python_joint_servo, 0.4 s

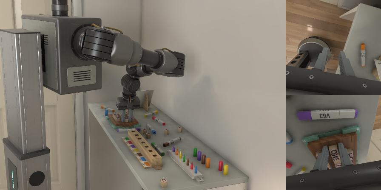R joints 75 2 -103 100 -64 -23 111, 414 54 40, 8 26 -96, -95 32 1, 26. L joints 102 68 -121 128 -71 -9 39, 361 421 120, 0 0 -100, 95 -32 0, 29. Torso joints 830. Base. Camera -524 -1244 597, 60 75 -26, 78 -62 3
right.servo_j([1.316, 0.040, -1.798, 1.745, -1.114, -0.397, 1.940])
right.gripper.move(0.026)
left.servo_j([1.779, 1.187, -2.120, 2.236, -1.240, -0.154, 0.676])
left.gripper.move(0.029)
torso.move(0.830)
base.move(0.000, 0.000, 0.000)

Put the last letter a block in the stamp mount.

right.servo_j([1.351, 0.051, -1.780, 1.787, -1.150, -0.372, 1.964])
right.gripper.move(0.029)
